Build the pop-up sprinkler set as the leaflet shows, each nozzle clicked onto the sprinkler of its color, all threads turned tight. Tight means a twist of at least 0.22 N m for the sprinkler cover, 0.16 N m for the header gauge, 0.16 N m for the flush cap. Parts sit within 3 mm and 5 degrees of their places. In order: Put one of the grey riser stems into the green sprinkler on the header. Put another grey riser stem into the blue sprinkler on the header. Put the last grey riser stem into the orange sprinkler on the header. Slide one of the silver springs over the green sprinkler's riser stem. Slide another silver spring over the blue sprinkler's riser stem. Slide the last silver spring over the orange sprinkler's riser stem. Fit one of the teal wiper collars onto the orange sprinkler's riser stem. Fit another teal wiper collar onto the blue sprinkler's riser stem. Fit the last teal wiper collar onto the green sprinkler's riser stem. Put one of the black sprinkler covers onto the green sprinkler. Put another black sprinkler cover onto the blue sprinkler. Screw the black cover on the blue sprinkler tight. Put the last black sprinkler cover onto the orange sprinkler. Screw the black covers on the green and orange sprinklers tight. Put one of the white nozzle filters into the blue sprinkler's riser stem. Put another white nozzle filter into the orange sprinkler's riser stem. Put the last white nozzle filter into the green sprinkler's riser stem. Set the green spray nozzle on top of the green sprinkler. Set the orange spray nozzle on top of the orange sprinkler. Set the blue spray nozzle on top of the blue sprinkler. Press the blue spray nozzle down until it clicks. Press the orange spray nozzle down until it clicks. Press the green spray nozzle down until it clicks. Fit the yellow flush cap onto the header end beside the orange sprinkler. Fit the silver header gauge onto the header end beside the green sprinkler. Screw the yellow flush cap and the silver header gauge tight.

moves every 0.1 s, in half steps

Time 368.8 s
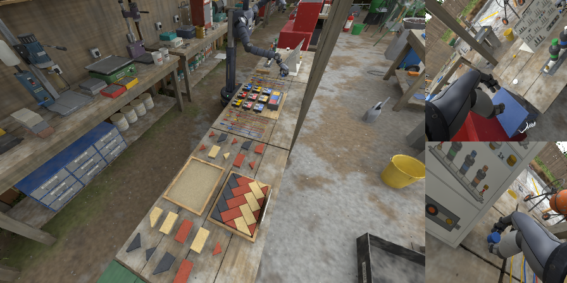C547 R683739721500600500592500462024t515526624i523565625m506565626r490540566l478539560e587676758 L712637953500600500431500573034t515478624i524429625m506429625r490460566l479461559e640630999

Rt500499500i500495500m500499500
Rt500504499i500498499m500498499
Rt501512497i499496498m500495497r500500498l501501498
Rt502520495i499494498m500492497r500500497
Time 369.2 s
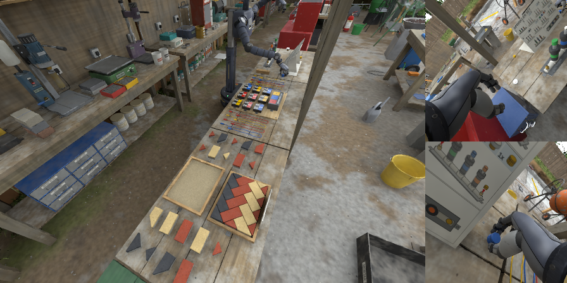C547 R683739721500600500592500462021t515527624i524563625m506563625r490540566l478539559e587676758 L712637953500600500431500573034t515478624i524429625m506429625r490460566l479461559e640630999

Rt501515496i499494498m500494497l501501497
R498496499i499493498m499493497r500500497
R498478499m499492497r500500497l501500498
R500458500t501514496l500500498
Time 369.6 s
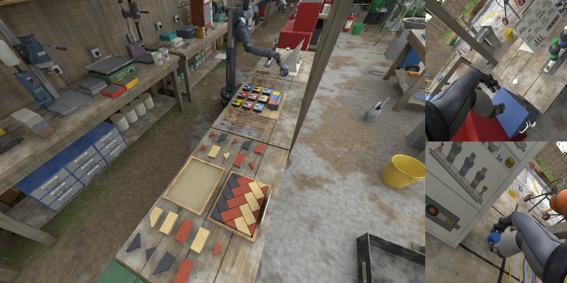C547 R683737721500600500592500462019t515529624i524563625m506563625r490540562l479540556e586675757 L712637953500600500431500573034t515478624i524429625m506429625r490460566l479461559e640630999

R499438502r500500497l500500498
R498422505t502515496i499492498l500500498
R497408512m500492497r500501497l500501498
R494404519t502516495l500501498
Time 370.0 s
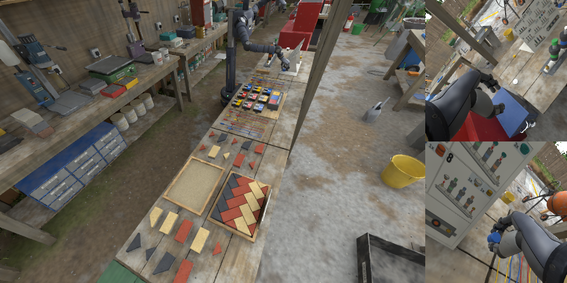C547 R682721723500600500592500462019t515528624i524563625m506563625r490540559l478540553e583670754 L712637953500600500431500573034t515478624i524429625m506429625r490460566l479461559e640630999

R490402526t502517495i499491497m500491497r500501498l500501498
R488406536t502519494i498491497r500501498e480464482
R487414549l500501499
R481422562m500491496r500501499
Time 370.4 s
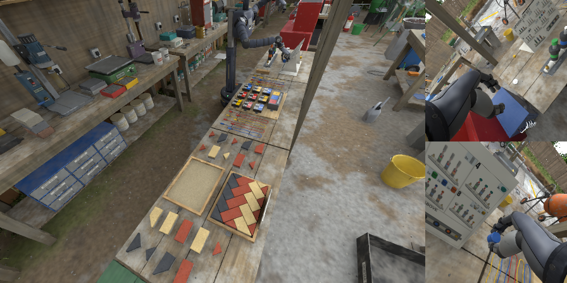C547 R680700731500600499592499462019t515529624i523563625m506563625r490542556l478541551e578663750 L712637953500600501431500573034t515478624i524429625m506429625r490460566l479461559e640630999

R478434573r500502499
R477444580
R476456588
R474466591
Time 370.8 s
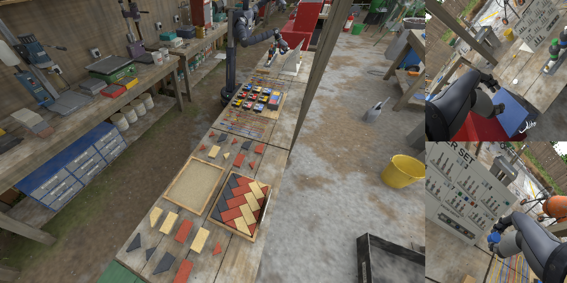C547 R674687748500600499592499461019t515529624i523563625m506563625r490543556l478542551e574660748 L712637953500600500431500573034t515478624i524429625m506429625r490460566l479461559e640630999

R477472595
R481474597502500501500
R486476599
R490480601
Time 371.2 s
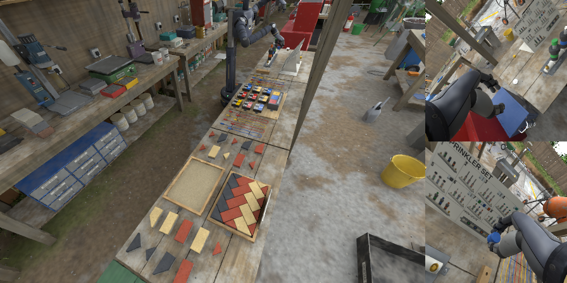C547 R670681770501600500592499461019t515529624i523563625m506563625r490543556l478542551e577660749 L712637953500600501431500573034t515478624i524429625m506429625r490460566l479461559e640630999

R494482600e551504510
R499484600e565506516
R503488600e575510523
R507490602e585512532
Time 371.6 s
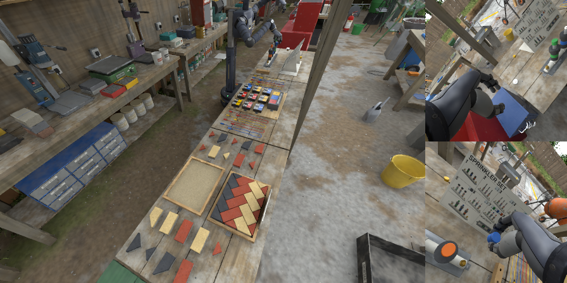C547 R669678792500600500592500461019t515529624i523563625m506563625r490543556l478542551e590662752 L712637953500600501431500573034t515478624i524429625m506429625r490460566l479461559e640630999

R511492602e587504535 L500500500
R516496601e586480532
R517498600e582456528
R514502596e579444534
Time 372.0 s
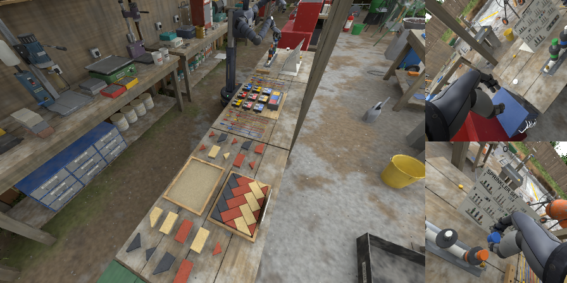C547 R672677815500600500592500462019t515529624i523563625m506563625r490543556l478542551e610658760 L712637953500600501431500573034t515478624i524429625m506429625r490460566l479461559e640630999

R512508585e567448532
R510512570e554456531
R506520549e537470525
R504524530e519490515
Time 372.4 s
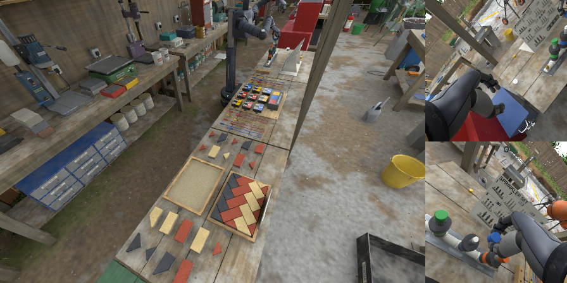C547 R674680831500600500592500461019t515529624i523563625m506563625r490543556l478542551e622648766 L712637953500600500431500573034t515478624i524429625m506429625r490460566l479461559e640630999

R502516514
hold
hold
hold
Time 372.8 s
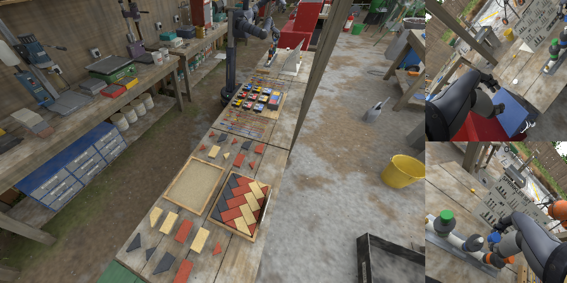C547 R675682832500600500592500461019t515529624i523563625m506563625r490543556l478542551e623648768 L712637953500600500431500573034t515478624i524429625m506429625r490460566l479461559e640630999

R501506512503500499500
R501514522
R501516522502500501500
R500516515502500501500
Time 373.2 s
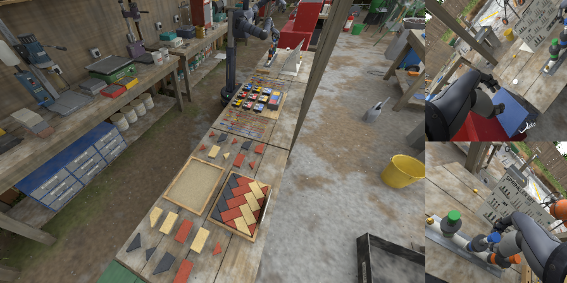C547 R675684837500600502592501461019t515529624i523563625m506563625r490543556l478542551e625650770 L712637953500600500431500573034t515478624i524429625m506429625r490460566l479461559e640630999

R499514506
R499514502
R500514500
R500516500
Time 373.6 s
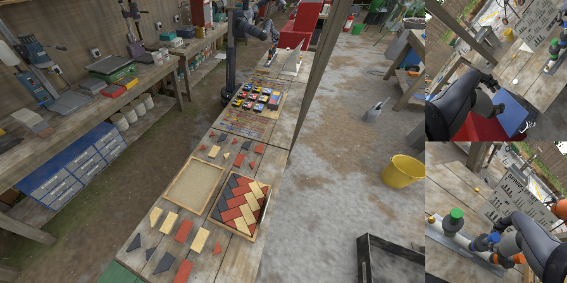C547 R675688837500600502592501461019t515529624i523563625m506563625r490543556l478542551e625652770 L712637953500600500431500573034t515478624i524429625m506429625r490460566l479461559e640630999

R500516500
R498516499
R499512497
R500508500
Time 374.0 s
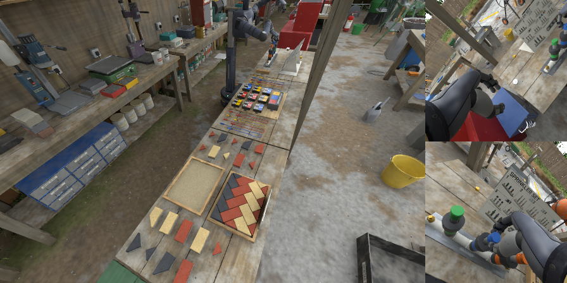C547 R675691837500600502592501461019t515529624i523563625m506563625r490543556l478542551e624654770 L712637953500600500431500573034t515478624i524429625m506429625r490460566l479461559e640630999

R500506500
hold
hold
R500506500
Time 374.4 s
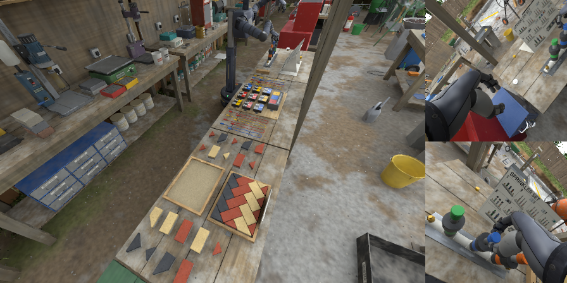C547 R675691837500600502592501461019t515529624i523562625m506563625r490543556l478542551e624655770 L712637953500600500431500573034t515478624i524429625m506429625r490460566l479461559e640630999

R498510499
R498514499
R500514500t501514496i499493498m500493498
Rt500505499i500498499m500498499
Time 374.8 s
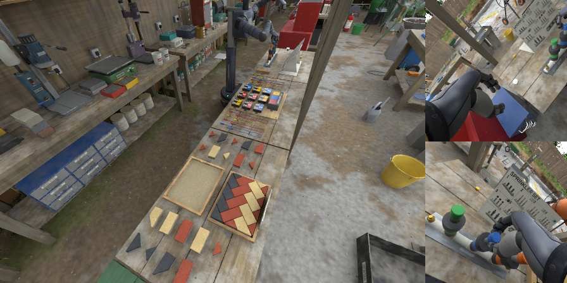C547 R675692837501600502592500461019t515528624i523562625m506562625r490543556l478542551e624655770 L712637953500600500431500573034t515478624i524429625m506429625r490460566l479461559e640630999

R501512498t500499500i500501500m500501500
Rt500498500i500503500m500502500
Rt500497500i500503500m500503500
Rt500496500i500504500m500504500
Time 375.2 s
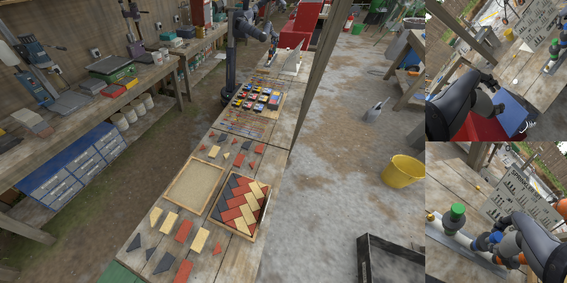C547 R675693837500600502592501461025t515525624i524565625m506565625r490543556l478542551e624656770 L712637953500600501431500573034t515478624i524429625m506429625r490460566l479461559e640630999

Rt500495500i500506500m500507500r500498504l501498502
Rt500498500l500499503
Rr500498507l501498505
Rr500500504
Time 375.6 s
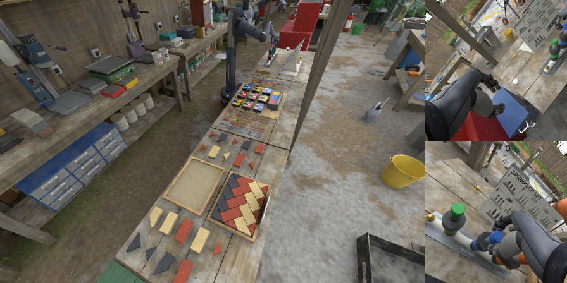C547 R675693837500600502592501461034t515522624i523571625m506571625r490541562l478540555e624656770 L712637953500600500431500573034t515478624i524429625m506429625r490460566l479461559e640630999

Rr500500502l500500502
R498496499r500500502l500500502
R498488499
R500472500l500500502
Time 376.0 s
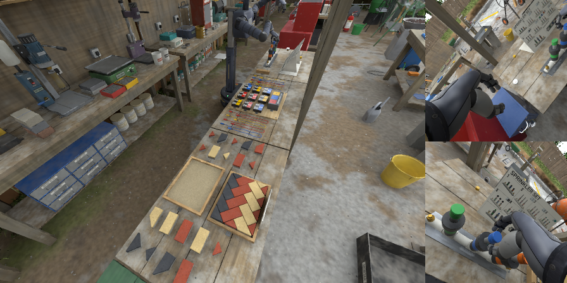C547 R675691837500600502592501461034t515522624i523571625m506572625r490541564l478540558e624655770 L712637953500600500431500573034t515478624i524429625m506429625r490460566l479461559e640630999

R500456500r500500502e509472500
R500450500l500500501e511462500
R499452502e510456498
R497470501r500499501l501499501
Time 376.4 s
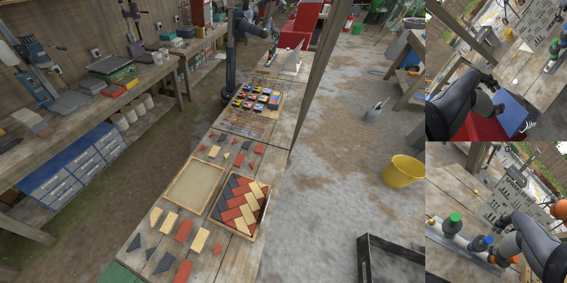C547 R675681837500600502592501461034t515522624i523571625m506572625r490541566l478540559e626648770 L712637953500600500431500573034t515478624i524429625m506429625r490460566l479461559e640630999

hold
hold
hold
Rt504502501i501505501m500501501
Rt529515498i502522500m500511503r500499505l500500501
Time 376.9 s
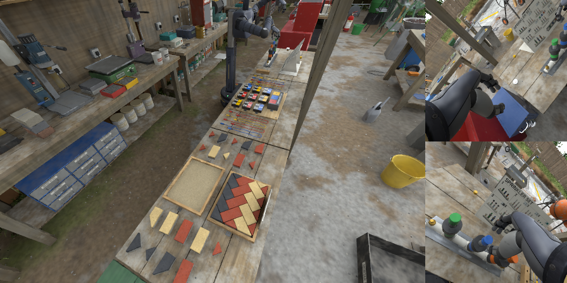C547 R675681837500600502592501461035t518523625i524574626m506573626r490540566l479539560e626647770 L712637953500600500431500573034t515478624i524429625m506429625r490460566l479461559e640630999

Rt548536485i503546492m500542501r498507532l499500514
Rt546554468i502555480m499562490r494548553l492522540
Rt519561457i501544477m498558480r491592533l483564537
Rt494549463m498539477r492591501l480578511
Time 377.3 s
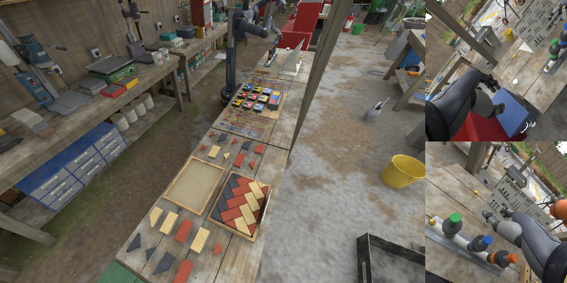C547 R675681837500600502592501461037t571585587i527634606m505639614r482607620l467580605e626647770 L712637953500600500431500573034t515478624i524429625m506429625r490460566l479461559e640630999

Rt486527479i500510491r499554481l485558486
Rt490508495i498500501m500506495
Rt497494506i493478517m499479514r502495503l498505496
Rt494479513i490445527m499431519r503452517l502485510
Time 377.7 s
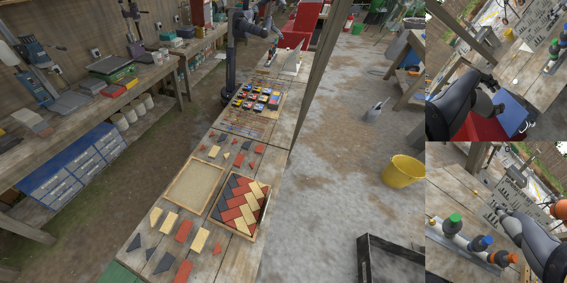C547 R675681837500600502592501461018t557598580i522626613m504637615r483633607l457619589e626647770 L712637953500600500431500573034t515478624i524429625m506429625r490460566l479461559e640630999

Rt484465512i493423520m501402486r506412496l512442512
Rt471456501i498434505m502421457r506417462l519423481
Rt473464493m503464456r504453450l515442460
Rt482478493i500486497l510479462
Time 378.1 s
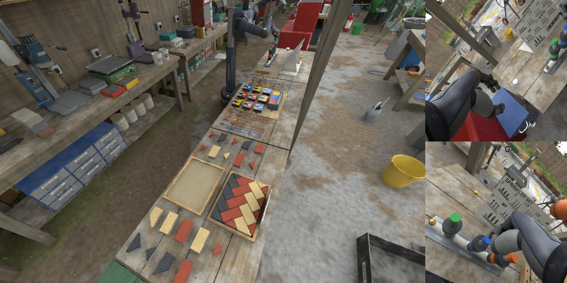C547 R675681837500600502592501461000t531553585i518545624m506544580r490540574l476539569e626647770 L712637953500600500431500573034t515478624i524429625m506429625r490460566l479461559e640630999

Rt490489498m500498493
Rt492493498i499503501m500500496r500500495l501500495
R500504496t492492497i499504500m500500497
R500512491498500499500t493495497i499505500
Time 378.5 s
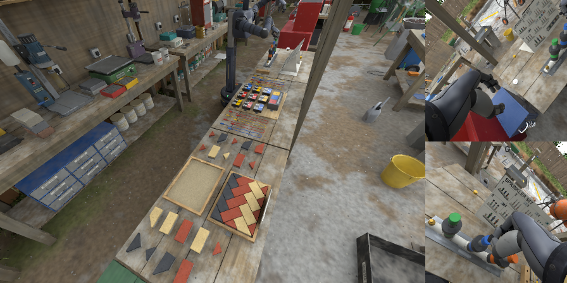C547 R675681837500600502592501461000t530549586i519540621m506544575r490540567l478538560e626647770 L712637953500600500431500573034t515478624i524429625m506429625r490460566l479461559e640630999

R498520490t493495496i498507501
R499522493498500499500t494496498
R499520497t497497498
R500516500i499503501
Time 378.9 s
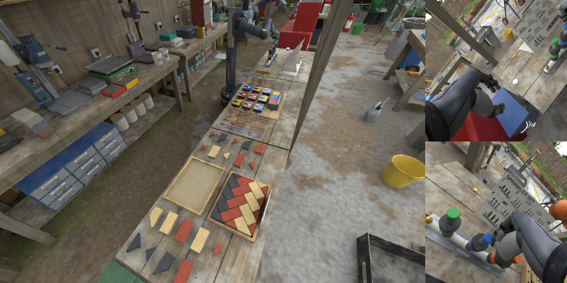C547 R674686835501600501592500462000t523543582i518547622m506544575r490540567l478538560e624649769 L712637953500600500431500573034t515478624i524429625m506429625r490460566l479461559e640630999

R500516500t498499498i499501501
R500522500t499500499
R498528499
R498532499i498509504
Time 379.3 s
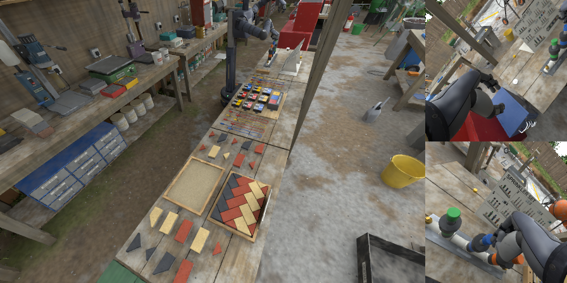C547 R675688836502600501592499461000t521543581i519539619m506543575r490540567l478538560e624651769 L712637953500600500431500573034t515478624i524429625m506429625r490460566l479461559e640630999

R498532499t500501499i498510505
R499534497i498512506
R499534497i497516507
Ri497517508
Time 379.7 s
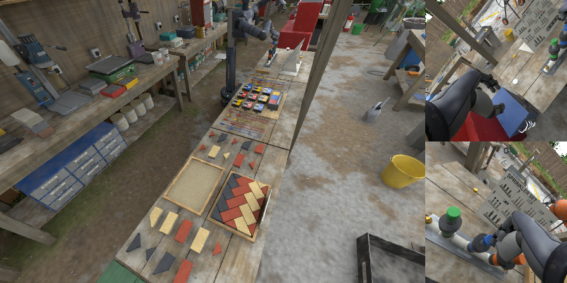C547 R675689835502600502592499461000t521544580i520533616m506543575r490540567l478538560e623652769 L711637953500600500431500573034t515478624i524429625m506429625r490460566l479461559e640630999

hold
Ri496520509
R496530500i496519509
Ri496520509
R496532500i496521510
R496534500i496522510
R496538500
hold
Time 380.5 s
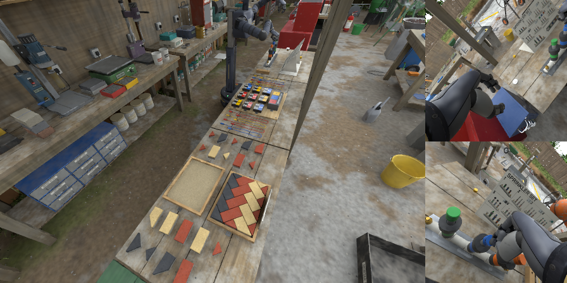C547 R675689835502600502592499461000t521544580i520532616m506543575r490540567l478538560e623652769 L711637953500600500431500573034t515478624i524429625m506429625r490460566l479461559e640630999

R496538500i495524510
hold
Ri495525511
hold
R495532502
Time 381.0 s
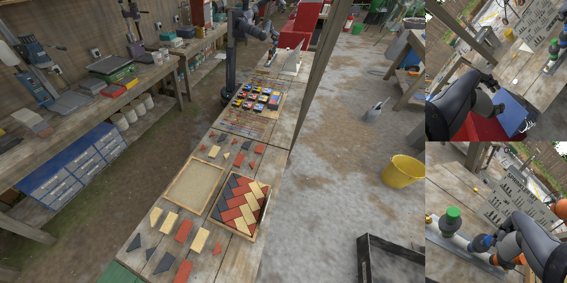C547 R675689835502600502592499461000t521544580i520533615m506543575r490540567l478538560e623652769 L711637953500600500431500573034t515478624i524429625m506429625r490460566l479461559e640630999

R496522500
R496512500497500503500e505494504
R498502499
R499494497
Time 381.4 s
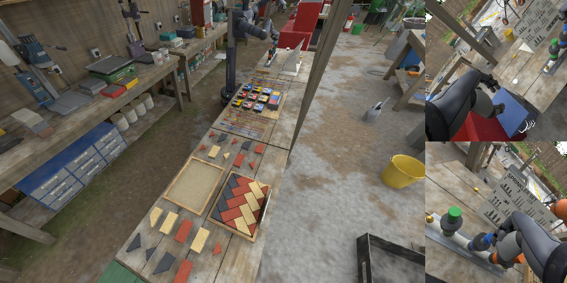C547 R674688836500600502592500461000t521544580i519541621m506543575r490540567l478538560e624650769 L711637953500600500431500573034t515478624i524429625m506429625r490460566l479461559e640630999

R502484496
R501480498498500495500
R495480502497500483500i499502501
R489486504494502473500i501494499
